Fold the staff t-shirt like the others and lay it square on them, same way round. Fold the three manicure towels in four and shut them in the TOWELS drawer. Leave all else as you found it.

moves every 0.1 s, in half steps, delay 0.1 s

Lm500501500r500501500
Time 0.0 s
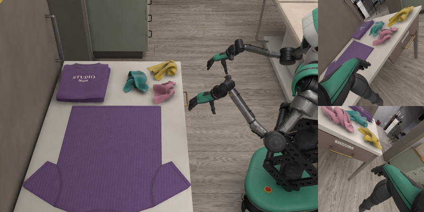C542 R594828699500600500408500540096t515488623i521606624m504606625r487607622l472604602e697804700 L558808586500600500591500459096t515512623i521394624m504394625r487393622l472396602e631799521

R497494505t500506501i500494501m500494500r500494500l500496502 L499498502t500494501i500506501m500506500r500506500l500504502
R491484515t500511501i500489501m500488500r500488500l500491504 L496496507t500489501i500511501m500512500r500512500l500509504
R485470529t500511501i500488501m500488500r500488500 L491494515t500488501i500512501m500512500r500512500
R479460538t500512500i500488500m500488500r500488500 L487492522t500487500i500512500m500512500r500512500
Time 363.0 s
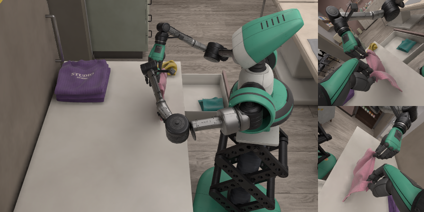C542 R503780633500600503468503405000t515547621i523558626m504556625r487549622l472552610e577774664 L498779596500600504485504401000t520455622i522439626m504449623r488450622l472448609e518751495

R513472447496506499500e495500497 L505472445500506498500
R514474443496506501500 L506474443
R514476443498506500500 L507476440500504500500
R516478440498506500500 L509478438498506500500
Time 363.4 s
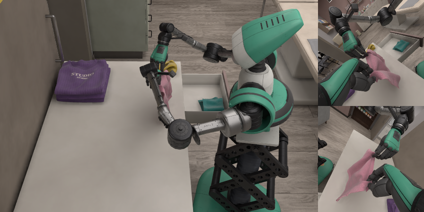C542 R506774622500600501464501407000t515547621i523558626m504556625r487549622l472552610e576774663 L499774584501600504481504402000t520454622i522439626m504449623r488450622l472448609e520749486

R517478436496506501500 L506478436498506500500
R516482434496504501500 L508482434500506498500
R518486433496504499500 L507486432
R518488431496506499500 L509490430498504500500t501469481e528492447
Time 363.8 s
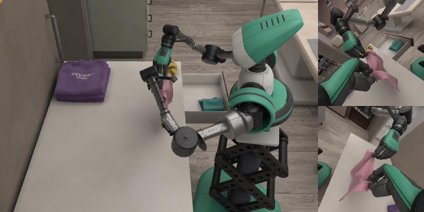C542 R509770608499600499461499408000t515547621i523558626m504556625r487549622l472552610e573775660 L501769571501600504477504403000t520454622i522439626m504449623r488450622l472448609e524749475

R518492431496506501500 L509492430498506500500e530490449
R516494442 L508494442
R512498460498504500500 L506498459500502498500
R505500480 L503498479
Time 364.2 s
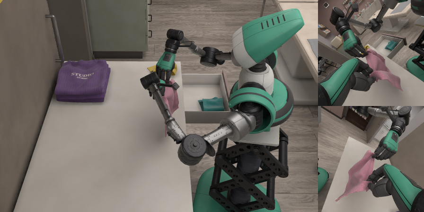C542 R513768595499600497458497409000t515547621i523558626m504556625r487549622l472552610e571776656 L503768557500600504474504403000t520454622i522439626m504449623r488450622l472448609e530748465

hold
hold
hold
hold
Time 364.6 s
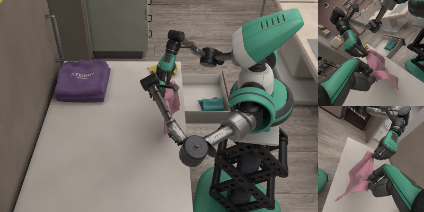C542 R513769593499600497457496410000t515547621i523558626m504556625r487549622l472552610e570776655 L503768556501600503474504403000t520454622i522439626m504449623r488450622l472448609e532748463

hold
hold
hold
hold
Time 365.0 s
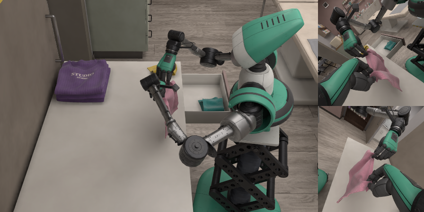C542 R513769593499600497457496410000t515547621i523558626m504556625r487549622l472552610e570776655 L503768556501600503474503403000t520454622i522439626m504449623r488450622l472448609e532748463

hold
hold
hold
hold
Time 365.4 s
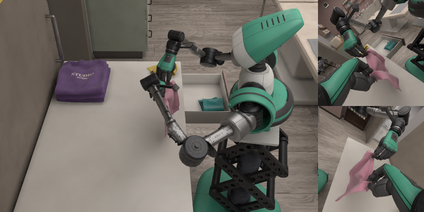C542 R513769593499600497457496410000t515547621i523558626m504556625r487549622l472552610e570776655 L503768556501600503474503403000t520454622i522439626m504449623r488450622l472448609e532748463

hold
hold
hold
hold
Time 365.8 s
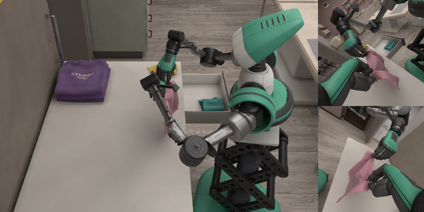C542 R513769593499600497457496410000t515547621i523558626m504556625r487549622l472552610e570776656 L503768556501600503474503403000t520454622i522439626m504449623r488450622l472448609e532748463

hold
hold
hold
hold
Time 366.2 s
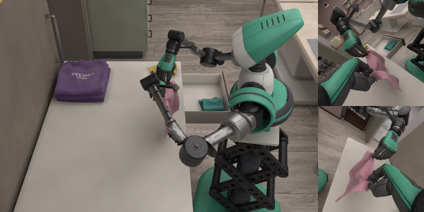C542 R513769593499600497457496410000t515547621i523558626m504556625r487549622l472552610e570776656 L503768556501600503474503403000t520454622i522439626m504449623r488450622l472448609e532748463

hold
hold
hold
hold
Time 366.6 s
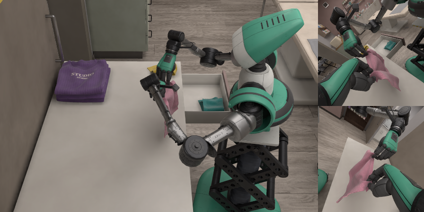C542 R513769593499600497457496410000t515547621i523558626m504556625r487549622l472552610e570776656 L503768556501600503474503403000t520454622i522439626m504449623r488450622l472448609e532748463

hold
hold
hold
hold
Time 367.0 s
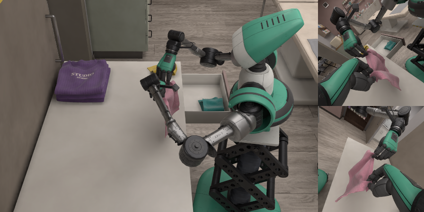C542 R513769593499600497457496410000t515547621i523558626m504556625r487549622l472552610e570776656 L503768556501600503474503403000t520454622i522439626m504449623r488450622l472448609e532748463

hold
hold
hold
hold
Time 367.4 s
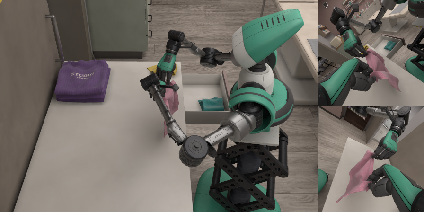C542 R513769593499600497457496410000t515547621i523558626m504556625r487549622l472552610e570776656 L503768556501600503474503403000t520454622i522439626m504449623r488450622l472448609e532748463

hold
hold
hold
hold
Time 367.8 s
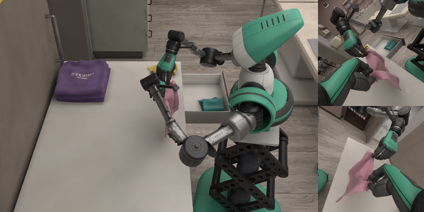C542 R513769593499600497457496410000t515547621i523558626m504556625r487549622l472552610e570776656 L503768556501600503474503403000t520454622i522439626m504449623r488450622l472448609e532748463

hold
R500512500 L498512499
R496524501 L496524499
R491538504 L492540502500502500500
R487546505 L486548503
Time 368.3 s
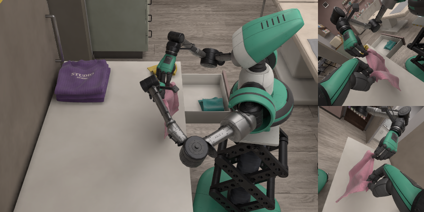C542 R513771593499600497457496410000t515547621i523558626m504556625r487549622l472552610e571778656 L503770556501600503474503403000t520454622i522439626m504449623r488450622l472448609e532749463

R483550506502500501500 L483550504499500502500
R479548507 L479548505499500504500
R474546511501500504500 L475546506501500504500
R470544512501500506500 L467544508501500506500
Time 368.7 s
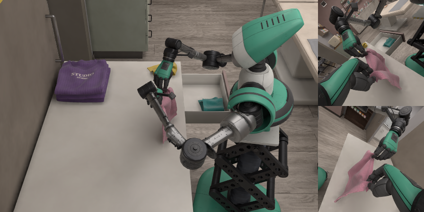C542 R509781594498600497457497410000t515547621i523558626m504556625r487549622l472552610e574781656 L499781557500600503473503404000t520454622i522439626m504449623r488450622l472448609e532752464

R466544511504500507500 L465542509502500508500
R464542511502500508500 L463540509502500508500
R464542511501500506500i497474488 L463540509501500506500e491508515
R464540511501500506500 L463538509501500506500
